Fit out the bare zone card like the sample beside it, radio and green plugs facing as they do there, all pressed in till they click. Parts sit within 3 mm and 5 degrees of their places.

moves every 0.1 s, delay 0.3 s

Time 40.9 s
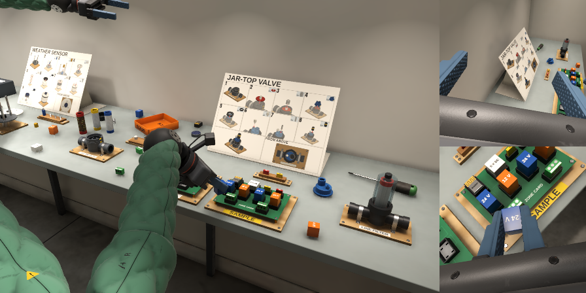C526 R502620445562569537551500414021e470580299 L420520561598516489486521403110e241509586

R452498540501483501500
R453497541500483501500
R454498541500483500500e506529539
R455499541500483500500e506527541
R458501540500484500500e505526540
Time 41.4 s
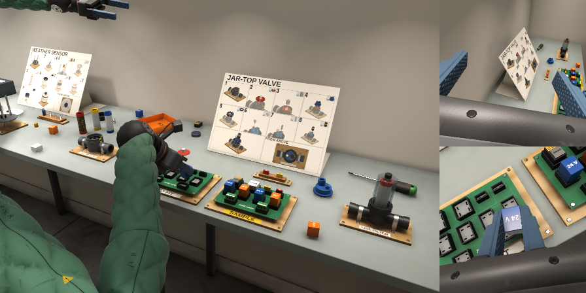C526 R478619465548570553574500433021e472595312 L420520561598516489486521403110e241509586

R464503535500486500500e503524537
R474507526501490500500
R486510514501494500500
R494508504
R498503500
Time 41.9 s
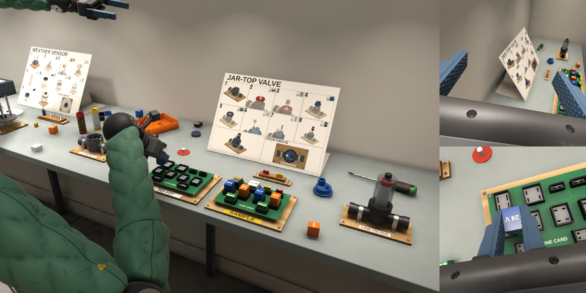C526 R458621484533570564589500454021e474607330 L420520561598516489486521403110e241509586

hold
hold
hold
hold
R500499499
R501499498
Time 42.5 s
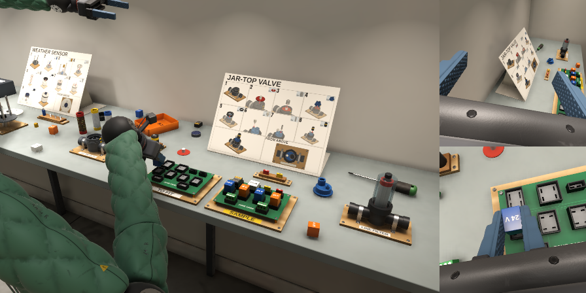C526 R457623486532569565590500456021e473608331 L420520561598516489486521403110e241509586

hold
hold
hold
R498505498
R497510498499501500500
R498511498
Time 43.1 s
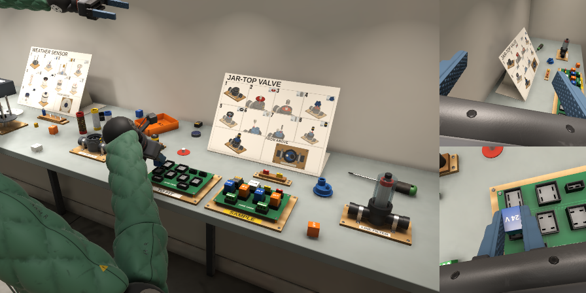C526 R457623486532569565590500456021e473608331 L420520561598516489486521403110e241509586

R499509499
R500510500
R500513500499500501500
R501516501
R501519502
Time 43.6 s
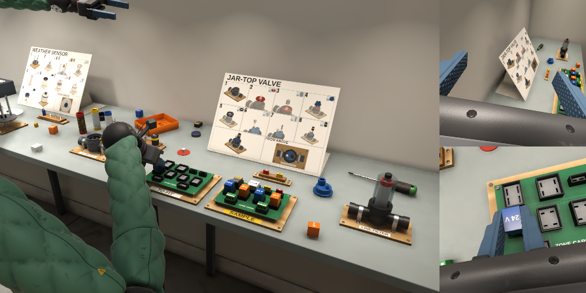C526 R457628485533569564589500455021e471610330 L420520561598516489486521403110e241509586

R502519502
R501514502
R501508500
R500502499499500501500
R499501498
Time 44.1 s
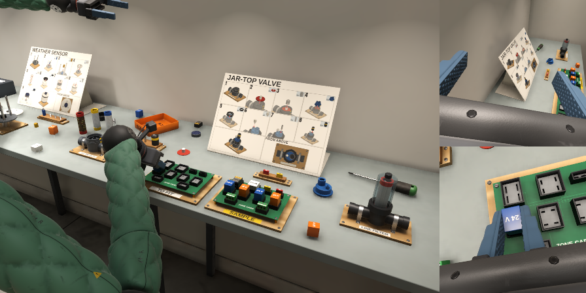C526 R457629485533569565589500455021e471611330 L420520561598516489486521403110e242509587

R499500498
Re503497502
hold
hold
R499500499500500500510
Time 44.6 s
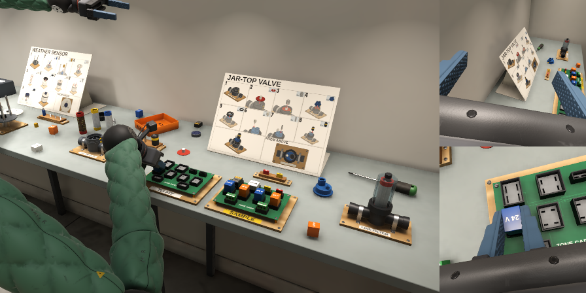C526 R457629485532570564589500455021e471611330 L420520561598516489486521403110e241509586

R499500499500500500508
hold
hold
hold
hold
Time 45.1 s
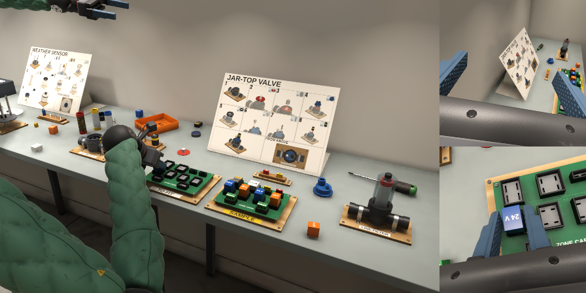C526 R457629485532570564589500455029e471610330 L420520561598516489486521403110e241509586

R499485499
R497471500500499500525
R484463505
R468467511
R454476517e501521549
R448486519e496526555
